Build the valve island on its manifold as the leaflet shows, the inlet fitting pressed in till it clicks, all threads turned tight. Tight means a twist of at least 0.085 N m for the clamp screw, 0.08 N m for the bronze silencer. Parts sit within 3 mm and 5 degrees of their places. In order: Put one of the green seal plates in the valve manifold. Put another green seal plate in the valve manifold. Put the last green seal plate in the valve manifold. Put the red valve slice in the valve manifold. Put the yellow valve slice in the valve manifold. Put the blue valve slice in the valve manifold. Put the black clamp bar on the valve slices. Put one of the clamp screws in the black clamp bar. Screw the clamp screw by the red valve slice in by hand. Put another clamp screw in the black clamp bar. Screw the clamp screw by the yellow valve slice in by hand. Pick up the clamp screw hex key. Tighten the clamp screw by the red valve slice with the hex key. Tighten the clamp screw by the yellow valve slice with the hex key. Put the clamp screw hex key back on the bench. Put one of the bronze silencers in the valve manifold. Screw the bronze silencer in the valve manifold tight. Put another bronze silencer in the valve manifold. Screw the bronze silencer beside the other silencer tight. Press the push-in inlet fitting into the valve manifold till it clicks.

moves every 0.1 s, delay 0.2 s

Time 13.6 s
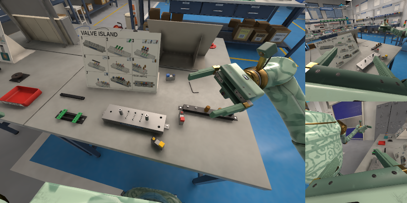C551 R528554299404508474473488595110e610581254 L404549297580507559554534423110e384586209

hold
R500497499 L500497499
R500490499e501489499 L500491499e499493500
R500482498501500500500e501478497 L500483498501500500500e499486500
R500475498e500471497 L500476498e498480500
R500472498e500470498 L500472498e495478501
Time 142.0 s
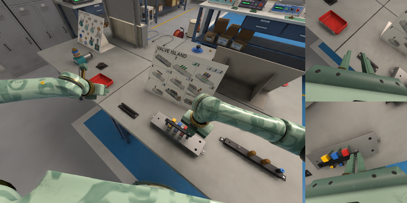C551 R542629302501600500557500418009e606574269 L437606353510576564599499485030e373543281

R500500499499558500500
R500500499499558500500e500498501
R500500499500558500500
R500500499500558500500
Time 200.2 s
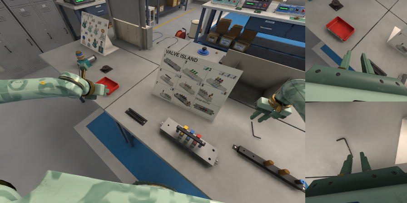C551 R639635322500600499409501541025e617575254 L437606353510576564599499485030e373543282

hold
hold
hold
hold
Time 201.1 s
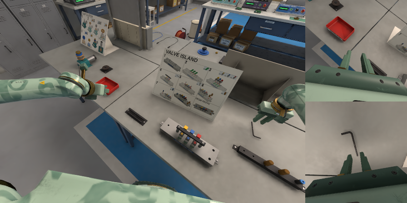C551 R641638323501600499408501539025e616575255 L437606353510576564599499485030e373543282

R501508501500499500500
R502517502
R501522502
R500520501
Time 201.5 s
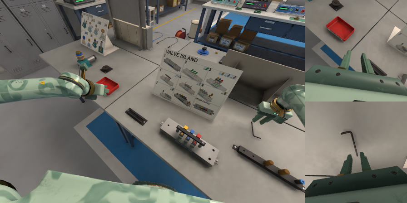C551 R641641323501600499408501538025e615576257 L437606353510576564599499485030e373543282

R500516499
R500512499
hold
R500502500
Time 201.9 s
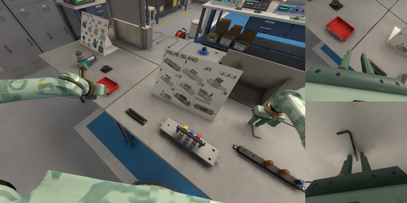C551 R641649323501600499408501538025e612577260 L437606353510576564599499485030e373543282

hold
hold
R500500500500500500476
hold
hold
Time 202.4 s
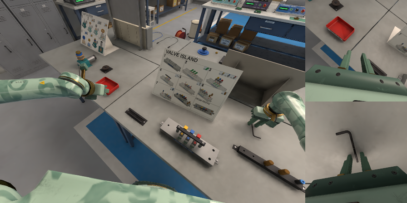C551 R641649324501600499408501538008e612577260 L437606353510576564599499485030e373543282

hold
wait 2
R500498499
R500487500
R500474500
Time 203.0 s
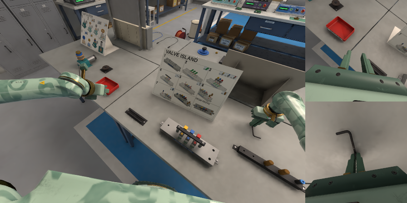C551 R641649324501600499408501538005e612577260 L437606353510576564599499485030e373543282

R500460500
R500452499
R500449499
R500453500
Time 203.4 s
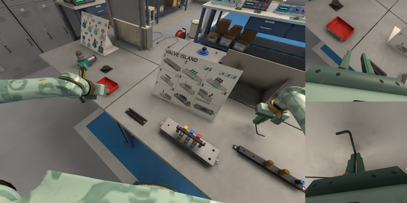C551 R641634324502600500408502538005e616575256 L437606353510576564599499485030e373543282

R500463500
R500475500
R500487499
R500495500
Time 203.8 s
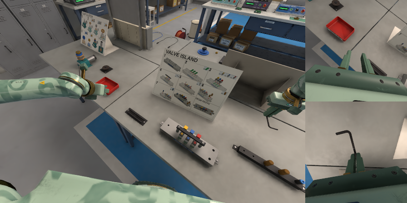C551 R641619324501600499408501539005e620570255 L437606353510576564599499485030e373543282

hold
hold
B500499499
B498497492
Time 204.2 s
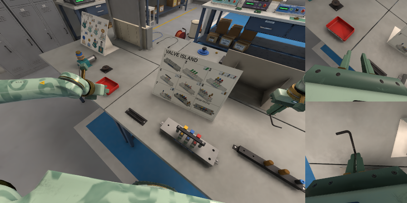C551 R641618324501600499408501539005e620569255 L437606353510576564599499485030e373543282

B493492480
B488486465
B484480451
B480476440
